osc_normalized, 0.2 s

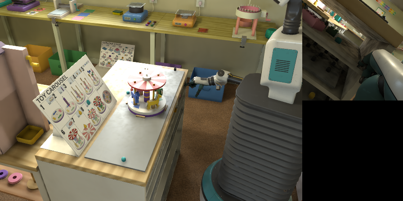R 527 -184 660, 53 27 -81, 74 34 59, 71, tips 15 -12 123, 10 104 123, 6 44 75, -10 40 66, -21 39 59. Base. Camera -46 1237 1652, 43 -69 -58, -85 -53 0

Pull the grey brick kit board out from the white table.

[-0.055, -0.015, 0.004, 0.000, 0.000, 0.000, -0.43, 0.000, 0.000, 0.000, 0.012, 0.001, 0.000, 0.000, 0.000, 0.000, 0.000, 0.000, 0.000, 0.000, 0.000, 0.000, 0.000, 0.000, 0.000]
